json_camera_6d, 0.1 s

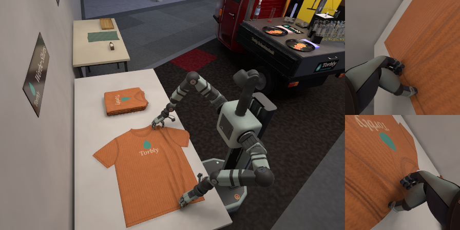R -111 98 1625, -5 74 67, -95 18 -27, 56, tips 12 4 104, 18 72 105, 4 71 105, -10 72 102. L 84 503 1204, -5 73 68, 95 -18 26, 59, tips 13 -2 104, 17 -75 105, 4 -73 105, -10 -71 102. Base. Camera 1196, 5 -73 -68
{"right": {"position": [-0.111, 0.098, 1.625], "rotation": [0.319, 0.652, -0.688, -0.946, 0.180, -0.269], "gripper": 0.056, "thumb": [0.012, 0.004, 0.104], "index": [0.018, 0.072, 0.105], "middle": [0.004, 0.071, 0.105], "ring": [-0.010, 0.072, 0.102]}, "left": {"position": [0.084, 0.503, 1.204], "rotation": [-0.317, -0.659, 0.682, 0.947, -0.184, 0.263], "gripper": 0.059, "thumb": [0.013, -0.002, 0.104], "index": [0.017, -0.075, 0.105], "middle": [0.004, -0.073, 0.105], "ring": [-0.010, -0.071, 0.102]}, "base": [0.000, 0.000, 0.000]}

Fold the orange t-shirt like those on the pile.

{"right": {"position": [-0.110, 0.101, 1.627], "rotation": [0.319, 0.652, -0.688, -0.947, 0.187, -0.262], "gripper": 0.033, "thumb": [0.013, 0.024, 0.103], "index": [0.018, 0.062, 0.105], "middle": [0.004, 0.066, 0.104], "ring": [-0.010, 0.066, 0.102]}, "left": {"position": [0.085, 0.506, 1.206], "rotation": [-0.317, -0.661, 0.680, 0.947, -0.190, 0.257], "gripper": 0.031, "thumb": [0.014, -0.027, 0.102], "index": [0.017, -0.061, 0.105], "middle": [0.004, -0.067, 0.104], "ring": [-0.010, -0.068, 0.102]}, "base": [0.000, 0.000, 0.000]}
